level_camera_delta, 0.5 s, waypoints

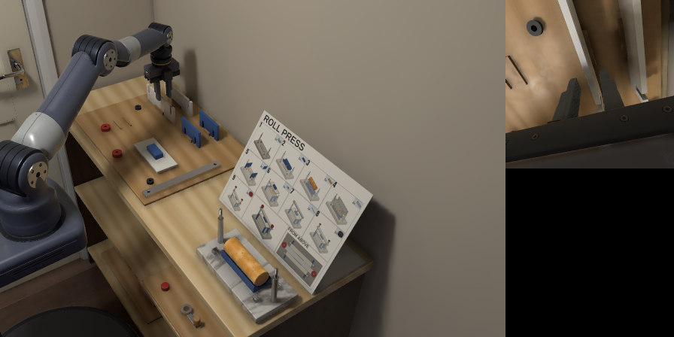R -261 1033 1638, 0 100 0, 81 0 58, 29. Base. Camera 1122, 3 63 77, 100 -4 0

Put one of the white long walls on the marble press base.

R500516500499500499500
